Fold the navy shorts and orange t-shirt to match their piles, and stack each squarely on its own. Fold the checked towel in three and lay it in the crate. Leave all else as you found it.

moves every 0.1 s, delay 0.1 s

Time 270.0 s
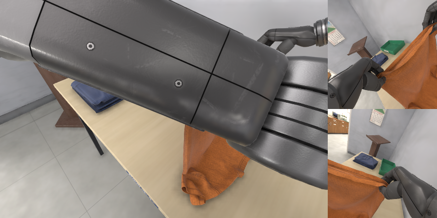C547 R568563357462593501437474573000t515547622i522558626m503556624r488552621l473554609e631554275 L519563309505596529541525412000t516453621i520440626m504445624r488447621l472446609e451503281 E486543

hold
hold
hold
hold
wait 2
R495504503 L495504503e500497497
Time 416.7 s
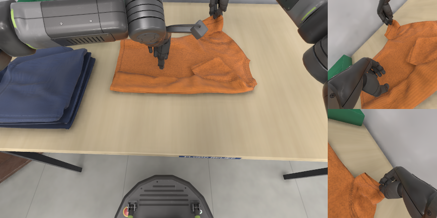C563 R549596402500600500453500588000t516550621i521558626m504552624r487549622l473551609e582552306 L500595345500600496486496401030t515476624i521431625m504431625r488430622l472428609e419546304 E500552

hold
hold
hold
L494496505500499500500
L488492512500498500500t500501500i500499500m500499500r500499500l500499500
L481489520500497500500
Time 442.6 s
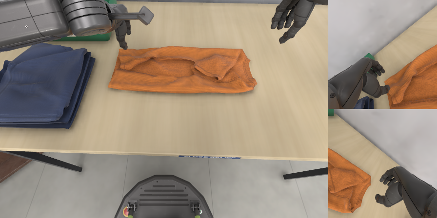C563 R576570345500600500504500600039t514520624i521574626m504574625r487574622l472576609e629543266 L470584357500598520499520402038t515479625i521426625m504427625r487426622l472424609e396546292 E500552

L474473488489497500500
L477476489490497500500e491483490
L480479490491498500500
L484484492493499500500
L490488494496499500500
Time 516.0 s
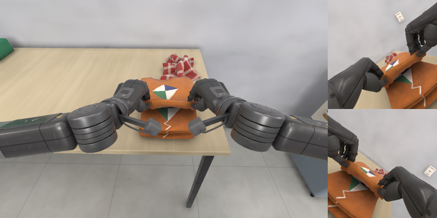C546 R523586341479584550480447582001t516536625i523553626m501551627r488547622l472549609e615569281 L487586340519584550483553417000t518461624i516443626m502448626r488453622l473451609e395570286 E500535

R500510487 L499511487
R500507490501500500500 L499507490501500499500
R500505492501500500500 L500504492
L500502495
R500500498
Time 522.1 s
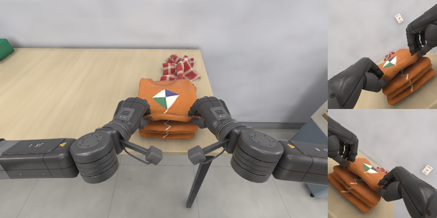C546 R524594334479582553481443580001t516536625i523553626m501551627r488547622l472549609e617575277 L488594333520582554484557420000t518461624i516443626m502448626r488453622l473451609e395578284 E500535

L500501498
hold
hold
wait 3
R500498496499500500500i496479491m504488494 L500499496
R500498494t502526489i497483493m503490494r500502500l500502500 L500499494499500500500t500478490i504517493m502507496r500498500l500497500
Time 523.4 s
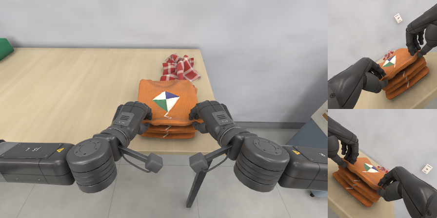C546 R524594329479583552481445581007t516536624i522558626m504557626r488556621l472557609e618575277 L488593329520583552484556418010t516466624i521441626m503441625r487442622l472440609e395577284 E500535

R500496493498500500500t499498500i499502499m500503500r500503500 L499497493498500500500t499502500i500498500m500498500r500497500
R499496493497500500500t500492500i500507500m500507500r500508500l500509500e500493503 L499496493497500500500t501506500i500493500m499494500r500492500l501492500
R499495494497500500500t500495501i501504502m499503501l500506500 L499495494497500500500t501502500i500498500m499498500r500496500l500495500
R500494495496500500500t501491501i501508501m500508501r500509500l500509500 L500494495496500500500t501507500i500493500m500493500r500492500l500491500
R500493496496500500500t501497500i501502500m500502500r500503500l500503500 L499493496496500500500t500502500i500498500m500498500r500498500l500498500
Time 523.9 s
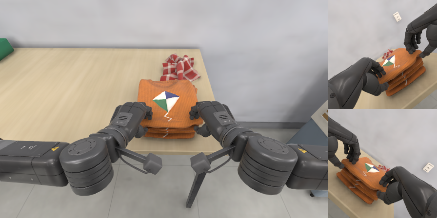C546 R524592326479585547481449584020t514529624i520565625m504565625r488565621l472566609e618573278 L488592325520585548484552416022t515472624i521434625m504434625r487434622l472432610e395576284 E500535

R501492497496500500500t500493500i500506500m500507500r500507500l501507500 L499492497496500500500t500507500i500493500m500493500r500494500l500493500
R501492497497500500500t500499500i500501500m500500499r500501500l501501500 L498492497497500500500t500502500i500498500m500498500r500499500l500498500
R501492498497500500500t500494500i500506500m500506500r500506500l500506500 L498492498497500500500t500506500i500494500m500494500r500494500l500494500
R501492498497500500500t500498500i500502500m500501500r500501500l500502500 L498492498497500500500t500502500i500498500m500498500r500498500l500498500
R502492498497500500500t500494500i500505500m500506501r500505500l500506500 L498492498497500500500t500504500i500496500m500496500r500496500l500496500
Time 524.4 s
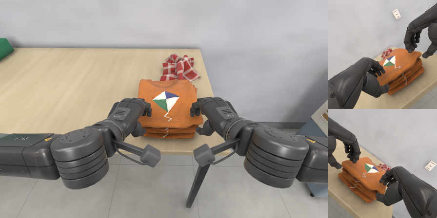C546 R524588324479588542481454587033t515523625i521571625m504571625r488572622l472573610e618569278 L487588324520588543484546413036t515478624i521427625m504427625r487427622l472425610e395573285 E500535

R502492498498500500500 L499493498498500500500m500498500
Rt500497500i500503500m500503500 L499494499499500500500
hold
Lt500501500
hold
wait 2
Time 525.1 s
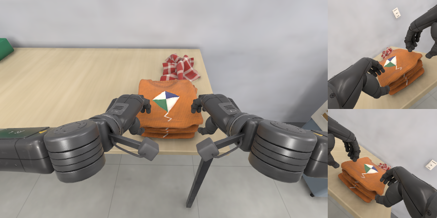C546 R525586324479589539481457588042t515519625i521575625m504575625r488575622l473578610e618567278 L487586324520589540484543411042t515482624i521425625m504424625r487424622l472422610e395571286 E500535

R503493501497501500500 L495494502497499500500e497491499
R508487503493502500500t500499500i500501500m500501500r500501500 L490487505493498500500t500501500r500499500
R515481507490503500500 L483480510489496499500
R519478510488504500500r500501500l500501500 L478476514487495499500i500499500m500499500l500499500
R522476514487504501500 L474475518487496500500
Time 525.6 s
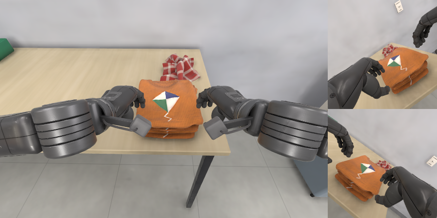C546 R529581326480593530484466593043t515518625i521576626m504576625r488576622l473578610e619563278 L482581327519593530488533406043t515482624i521425625m504424625r487424622l472422610e393566285 E500535

R523477516487504500500 L472476519488497500500
R524479517490503498500 L471479521490497502500
R525480519493503496500 L470480523493498503500
R526483522495503496500 L470483523496499504500
R525484523496502496500e499489501 L470485524497499504500e495489495
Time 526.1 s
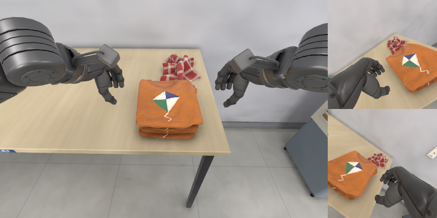C546 R542571335484598514489485598043t515518625i521576626m504576625r488576622l473579610e621555276 L467570337516598514492515401044t515482624i521424625m504424625r487424622l472421610e388557281 E500535

R523486523496502496500 L472488523497499504500
R519489520497502496500 L477490520497500503500
R515492515 L482493516498500502500
R511494510499501498500 L487495511499500502500
R506496505 L494497505
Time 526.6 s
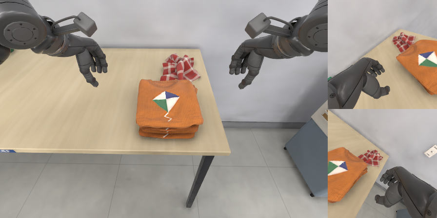C546 R552565345490599508491491599043t515518625i521576626m504576625r488576622l473579610e620551277 L454565347510599508492509401044t515482624i521424625m504424625r487424622l472421610e387553280 E500535

R501498501
L500499499500499500500
hold
hold
hold
B506502499
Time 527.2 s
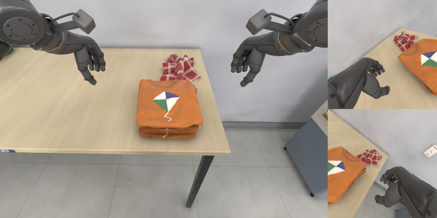C546 R553565347491599508492491599043t515518625i521576626m504576625r488576622l473579610e620551278 L453565348509599508492509401044t515482624i521424625m504424625r487424622l472421610e387553280 E500535

B516505498
B528508496
B539511495
B548514493
B554515492
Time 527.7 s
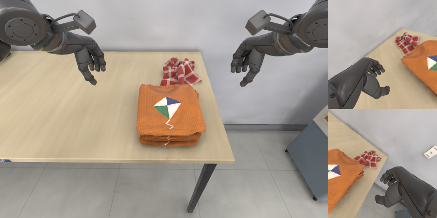C546 R553565347491599508492491599043t515518625i521576626m504576625r488576622l473579610e620551279 L453565349509599508493509401044t515482624i521424625m504424625r487424622l472421610e387553281 E500535

B557516492
B558517492
B556516492
B553515492
B547514494
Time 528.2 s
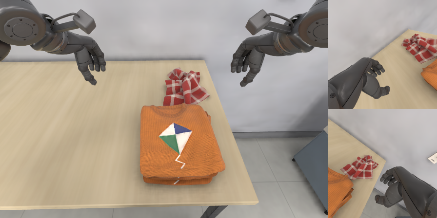C546 R553565347491599508492491599043t515518625i521576626m504576625r488576622l473579610e620550277 L453565348509599508492509401044t515482624i521424625m504424625r487424622l472421610e387553280 E500535

B538511495
B528508496
B518505497
hold
hold
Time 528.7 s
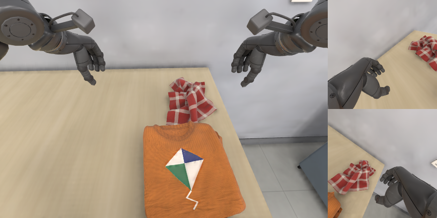C547 R553565346491599508492492599043t515518625i521576626m504576625r488576622l473579610e621550276 L453565347510599508492509401044t515482624i521424625m504424625r487424622l472421610e387553279 E500535

hold
hold
hold
hold
hold
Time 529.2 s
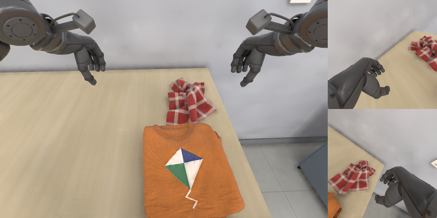C546 R553565347491599508492491599043t515518625i521576626m504576625r488576622l473579610e620551278 L453565349509599508492509401044t515482624i521424625m504424625r487424622l472421610e387553280 E500535

hold
E499501
R500499499 L500499499 E489507
E470520
E453530
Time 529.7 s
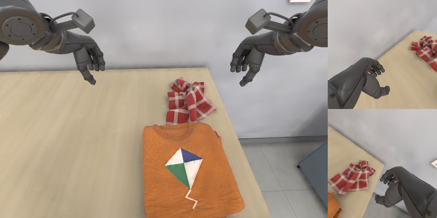C547 R552565347491599508491491599043t515518625i521576626m504576625r488576622l473579610e620550279 L452565348509599508493509401044t515482624i521424625m504424625r487424622l472421610e386553279 E500536

E454530
hold
hold
hold
hold
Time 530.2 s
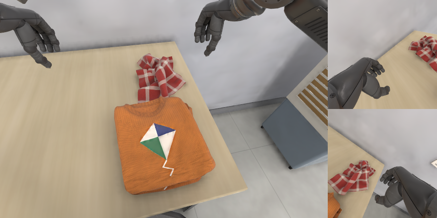C553 R530563356490599506473491596043t515518625i521576626m504576625r488576622l473579610e608548301 L431563338508599510511509401044t515482624i521424625m504424625r487424622l472421610e379551259 E489543

hold
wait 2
R499501501500498500500 L507500501500502500500
R497503504500496499500 L516501503499504500500i500501500m500501500
R496507507500494499500 L525504506499507501500
R495510509500492499500i500499500m500499500r500499500l500499500 L531505508499508501500t500499500i499500500m501500500l500501500
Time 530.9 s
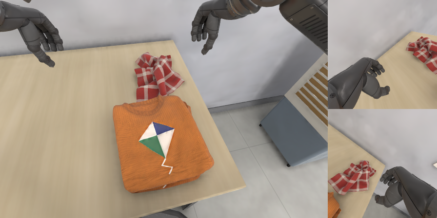C554 R528564357490599505469492595043t515518625i521576626m504576625r488576622l473579610e608549302 L435563339508599508508508401043t515482624i521424625m504424625r487424622l472421610e380551260 E489543

R494512509500491498500 L534508509499509501500i499500500m500501500
R493512509500491498500t500502500 L535509508499510501500m500500501r500501500
R493512508500491499500t500501500 L534510507499510501500t501495500i500502500m500501500
R493514507500490499500i500499500l500499500 L534511507499510501500t501500500i501500500l500501500
R493515507500490499500m500499500 L533513507499510501500t501500500i500501500e518503517
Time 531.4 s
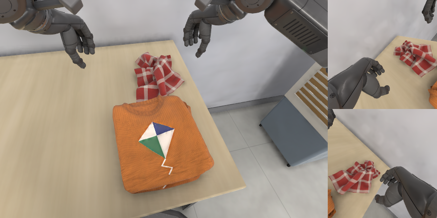C554 R525571362492600503453493588042t515519625i521575625m504575625r488576622l473578610e605552303 L453568344507600505490506401040t515480624i521425625m504425626r487424622l472422610e389552271 E489543

R493516507500490498500t500501500r500499500 L532514507499510501500t500501500m500501500r500501500e517503515
R492516506500490498500 L532515506500511501500i500501500
R492517505501490498500i500499500l500499500 L532516504500511501500i500499500m499500500
R492518504501491498500 L532517502500510502500i500501500m500501500
R492518504501492499500t500501500r500499500 L531517499501510502500i500499500m500501500r500501500l501501500
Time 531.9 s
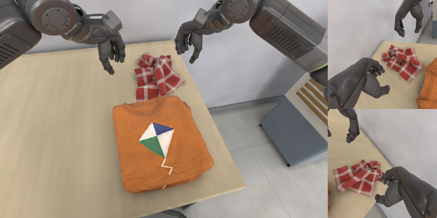C554 R521580366495600502438495578040t515520625i521574625m504574625r488575622l472577609e602556305 L470577348505600502471503404040t515481624i521425625m504426625r487425622l472423610e398555279 E489543

R492519503500491499500m500499500 L530520496501510502500t500495500i500502500
R493520502500491498500 L527522494501510501500t500499500
R494523500501493499500 L522525494501509501500t500496500i500502500m500501500
R495525499501495499500 L515529493501508501500t500502500m500501500
R497524499e500508499 L509529494m500499500e501514499
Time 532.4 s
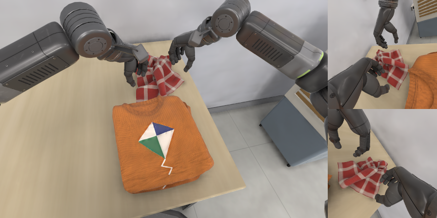C554 R518592367497600502427496568038t515520625i521573625m504573625r488574622l472576609e600561306 L484589346502600503455503411036t515478624i521427625m504427625r487426622l473424610e406561283 E489543

R498520499 L504527495m500499500
R499515499 L501521497i500499500
R499510498 L500514497500500500500
L500506498
R500501499
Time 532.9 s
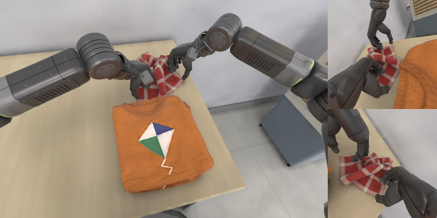C554 R517601367497600502426496567038t515520625i521573625m504573625r488574622l472576609e600564306 L486601344502600503453503412038t515480624i521427625m504426625r487426622l473424610e406567282 E489543

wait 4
R498498499
hold
L499499499
hold
hold
R499502499 L499502499
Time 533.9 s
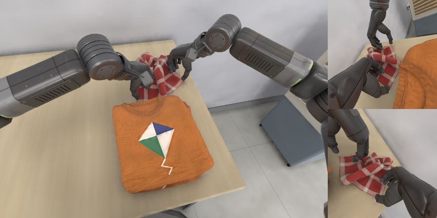C554 R517601367497600502426496567038t515520625i521573625m504573625r488574622l472576609e600565306 L486601345502600503453503412039t515480624i521426625m504426625r487426622l473424610e406568282 E489543

R499505499 L499505499
R499507499 L499508499
R500507499 L500507499
R500507499 L500507499
R500507499 L500507499
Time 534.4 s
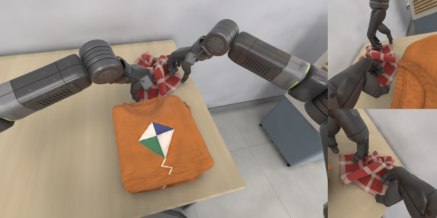C554 R517604367497600502426496567038t515520625i521573625m504573625r488574622l472576609e600566305 L486604345502600503453503412039t515480624i521426625m504426625r487426622l473424610e406569282 E489543

R499507499 L499507499
R499508499 L499507499
R499507499 L499507499
R500507499 L500507499
hold
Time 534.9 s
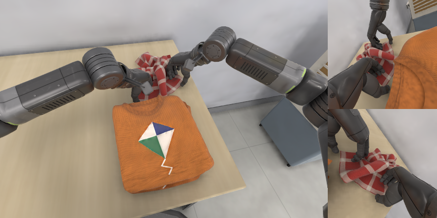C554 R517609367497600502426496567038t515520625i521573625m504573625r488574622l472576609e600568305 L486609345502600503453503412039t515480624i521426625m504426625r487426622l473424610e406572281 E489543

L499502499
L499502499
Lt500499500
Rt500502500i500498500m500498500r500498500l500498500 Lt500498500i500502500m500502500r500502500
R499500499t500504500m500499500r500494500l500494500 Lt500497500i500501500m500501500r500505500l500506500
Rt501509498i500495499m500498499l500494500 Lt500491499i500504500m500502500r500505500
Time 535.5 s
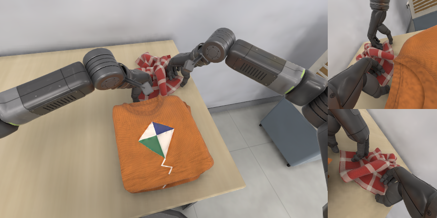C554 R517609368497600502426497567036t515521625i521572625m504572625r488572622l472574610e599569305 L486609345502600503453503412037t515480624i521428625m504427625r487428622l473425610e406572282 E489543

Rt501514497i500494499m500497499r500495500l500495500 L500501500t501484497i500507499m500504499r500504500
R499500500t500502500i500498500m500498500r500501500l500500499 Lt501483497i500508499l500502500
Rt500499500m500500501r500498500l500498500 L500501500t502482495i500509498m500506499r500503500l500503500
Rt500504500i500497500m500498500r500497500l500497500 Lt500496499i500504499m500504500r500504500l500504500
Rt500509498i500494499m500497499 Lt500503501i500501500r500505500l500505499
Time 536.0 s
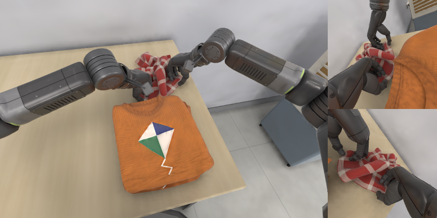C554 R517610367497600502426496567026t516529623i521569625m504570625r488568622l472570609e599569305 L486609345502600503453503412011t516461620i521437624m504432624r487433622l473431610e406572282 E489543

R499499499t500507499i500495499m500497499 Lt498516504i500493502m500497501r500497500l500497499
Rm500497500r500497500l500497500 Lt499511504i500496502m500498502r500497500l500497500
Rt500499500 Lt499509503
Rt500500501i500499500 L499500500t500504502i500500501m500501501r500502500l500502500
R499499500t500505499i500496500m500497500r500498500l500498500 Lt500499500i500502500r500506500l500506500
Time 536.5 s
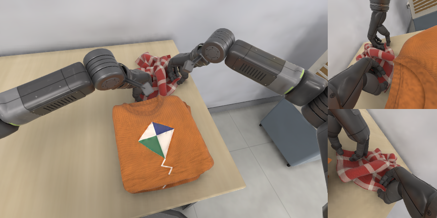C554 R516610368497600502426496567014t516536622i521563624m504566625r488563622l472565609e599569305 L486609345502600503453504412020t515468624i521434625m504433625r487433622l473430609e406572282 E489543

L500501500t501493498i500506498m500502499r500506500l500507500
Rt500504499r500498500l500498500 Lt501490497i500506498m500503499r500505500
Rt500500501r500497500l500497500 Lt500495499i500503499m500502499
Rt500498501i500499500 Lt500500501
R499498499t500500501m500499500 Lt500498500i500501500m500501500
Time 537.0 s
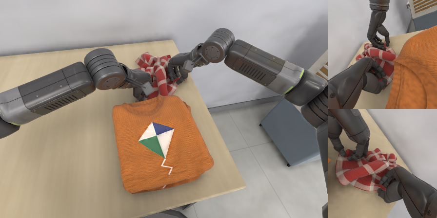C554 R516610368497600502426496567010t515537623i521561625m504563625r488559622l472561609e599569305 L486609345502600503453503412009t516462622i521439624m504436624r487440622l472438609e406572282 E489543

Ri500499500r500498500l500499500 Lt500494498i500503499m500502500r500501500l500501500
Rt500505499i500497500m500498500 Lt501488495i500507498m500504499
R499499500t501508497i500495498m500497499l500498500 Lt501489495i500507498m500504499r500502500l500502500
Rt501514495i500491498m500495499r500499500 L500499500t502485493i500509497m500506498
Rt501513495i499492498m500495499r500498500 Lt502487494i500508497
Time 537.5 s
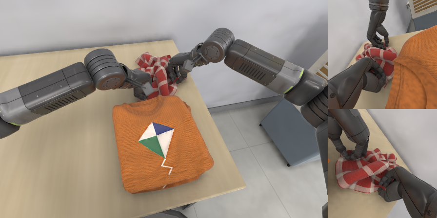C554 R516610368497600502426496567002t516542622i521557624m504561624r488558622l472560609e599569305 L486609345502600503453503412000t516452619i521444623m504440623r487441622l472439609e406572282 E489543

Li499509497m500504499r500501500l500501500
R499499499r500498500l500498500 Lt502491496r500501500l500501500
Rt502512495i500491496m500497499r500498500 Lt502489495i499511496m500505499r500502500l500502500
Ri500491497l501498500 Lt502488495r500502500l500502500
R499499499t503514494i500489496m500497499 L500500500i499512496r500502500l500502500
Rt503519491i499486495m500496499 Lt503487494i499513496m501505499r500502500l500502500
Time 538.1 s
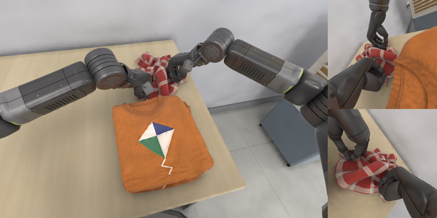C554 R516610368497600502426496567000t515544621i521557625m504556623r488554622l472557609e599569305 L486609346502600503453503412000t515450619i521443624m504443624r487444622l472442609e407572282 E489543

R498499500t503520490i499485494r500499500l500499500 Lt503486493i499513495m501506498r500502500l500502500
Rt503521490m500495499 Li499514494r500502500l500502500
Rt503521489i499484494r500498500l500498500 Lt504486493i499514494m500505498r500502500l500502500
Lt500509506i500502501m500501502r500505500l500505500
Rt503522489m501495498l500498500 Lr500505500l500506500
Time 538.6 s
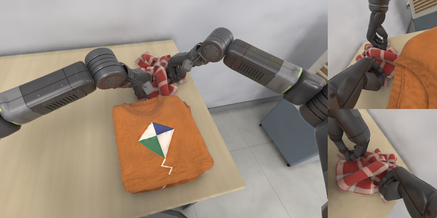C554 R516610368497600502426496567000t516545622i521557625m504555624r488553622l473555609e598569306 L486609346502600503453503412000t515449619i521444624m504445623r487447622l472445609e407572282 E489543

R500499499i499483493r500499500 Lt501507505i500503501m500502502r500505500l501506500
R500499499 Lt501500502i500505500m500505500r500504500
Rm500494497 Li500506500m500505500
Lt501498500i500507498m500506499
Lt501497499i499506498m500503499
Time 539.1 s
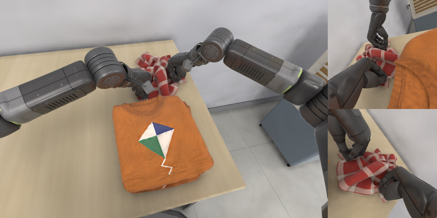C554 R516610368497600502426496567000t515545622i519557625m504554624r488552622l473554609e598569306 L486609346502600503453504412000t514455625i522446627m504448626r487453622l473451609e407572282 E489543

Lt502482493i498513495m500508497
R500497499 L499500499t504470486i497518492m501510495
R500493499 L498497499t505466484i497520491m501511495
R499488499 L498491500
R499484499 L498484501i496519491
R500482499 L497481502501499500500
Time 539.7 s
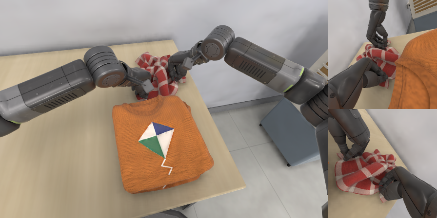C554 R516607368497600502426496567000t515545622i519557625m504554624r488552622l473554609e599568306 L486607346502600503453503412000t514451624i523450626m504451626r487453622l473451609e407571282 E489543

R501481499500502501500 L497482502500497499500
R502482499500503502500 L497482502500496498500e499490501
R501488499 L497488501t502503501i499502499m501500499r500498500l500499500
Lt502506501i499500500m501499499r500496500l500496500
L499500499500499500500
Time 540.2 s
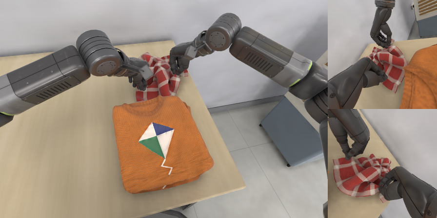C554 R516600368495600503428495569000t515545622i519557625m504554624r488552622l473554609e599565306 L485599348503600503457504410000t513451624i522449626m503450626r487453622l473451609e406567283 E489543

hold
Lt502497498i499506498m500502499
Lt501497498i500504498m500501499
Lt501500499i500502499m499500500
hold
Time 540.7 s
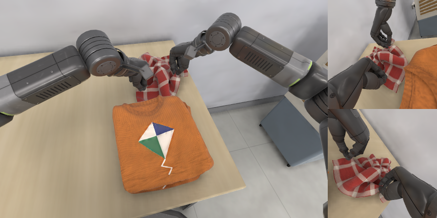C554 R516600368496600502428495569000t515545622i519557625m504554624r488552622l473554609e599565306 L485600348503600503457504410000t514455623i522448626m504450625r487450622l473447609e406567283 E489543

L499499498501501500500t501503500i500499500m500497500r500497500l499497500
L499499497502502499500t500504500m500497500l500498500
L499500497503502499500t500511501i501492500m500493500r500493500l499492500
L499500497503502499500t501506501i500497500m500497500r500497500l500497500
L499500496503503499500t501509501i499492500m500493500r500493500l500494500
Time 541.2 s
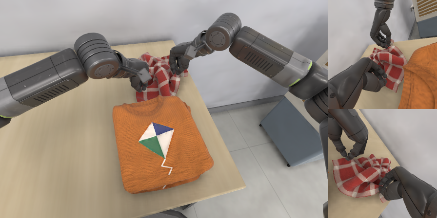C554 R516600368496600502428495569000t515545622i519557625m504554624r488552622l473554609e599565306 L485600347504600506455507411002t514462624i522444626m503445625r487445622l472443609e405568282 E489543

L499500496503503499500t501510500i499490500m500489500r500492499l500493500
Lt500515500i499486500m500488500r500487500l501489500
Lt500516500i500484500m500485500r500484500l500484500
L500499499t500511500m501488500r500487500l500486500
Lr500492500
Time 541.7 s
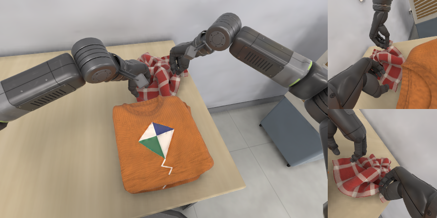C554 R516600368496600502428495569000t515545622i519557625m504554624r488552622l473554609e599565306 L485600346505599509453511413036t515479624i521427626m504429625r487429622l472428610e404569281 E489543

hold
Lm500499500
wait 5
L500502499500501501500t500501500r500499500l500499500
L501504499499502501500i500499499m500499500r500498500l500498500
L502506498499503501500
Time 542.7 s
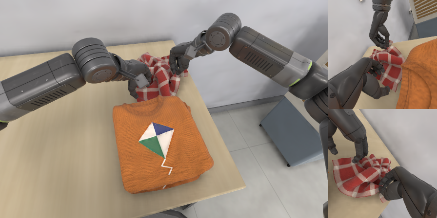C554 R516600368496600502428495569000t515545622i519557625m504554624r488552622l473554609e599565306 L485601346505599509452510413045t515483624i521423626m504423625r487423622l472421610e404569281 E489543

L502506498499502501500t500501500i500498500m500498500r500498500
L501507499498502501500
L501507499499502500500
L500506499
L499506499500501500500
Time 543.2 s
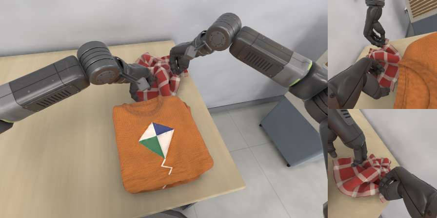C554 R516600368496600502428495569000t515545622i519557625m504554624r488552622l473554609e599565306 L486605346504600506449507415048t515484624i522421626m504421625r487421622l472420610e405570281 E489543

L499506499
L500507499
L500507499
L500506499
L499503499
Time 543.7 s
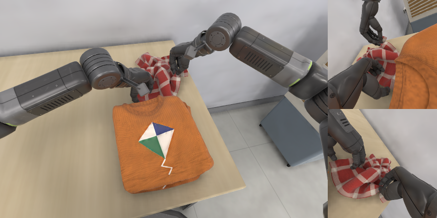C554 R516600368496600502428495569000t515545622i519557625m504554624r488552622l473554609e599565306 L486609346504600506448507415048t515484624i522421626m504421625r487421622l472420610e405573281 E489543

hold
L499502499
Lt501501501
Lt501499501i499502500m500502500r500502500l500501500
Lt501495500i499503500m500501500r500506500l500505500
Lt501489498i499506499m500503499
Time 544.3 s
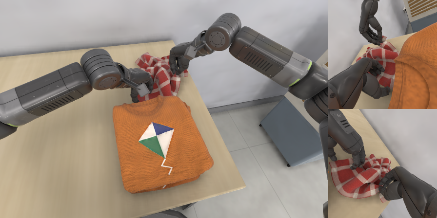C554 R516600369496600502428495569000t515545622i519557625m504554624r488552622l473554609e599565306 L486609347503600506448507415047t515484625i521422626m504422625r487422622l472420610e405573281 E489543

Lt501485498i500507499m500504499r500505500l500505500
Lt501485498i500507499r500503500
Lt501489498i500506499m500504500r500503500l501503500
Lt500496499m500504500r500504500l501504500
Lt500501500i500501500r500505500l500505500
